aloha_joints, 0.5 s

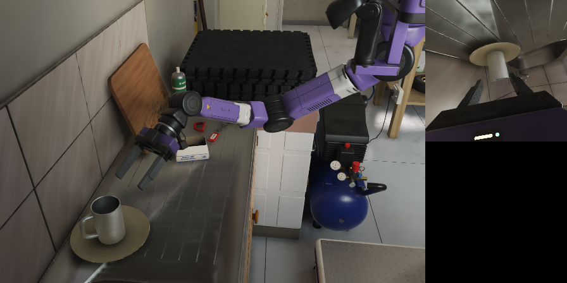R joints 14 50 -48 83 -118 57 -26, 984 338 934, 41 79 -46, -89 45 -2, 70. Torso joints 348. Camera 651 1093 1550, 13 -83 -54, -99 -14 -2
[0.253, 0.865, -0.843, 1.452, -2.062, 0.993, -0.446, 0.63, 0.348]

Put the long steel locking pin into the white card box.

[0.363, 1.090, -0.924, 1.411, -1.957, 1.402, -0.646, 0.31, 0.347]
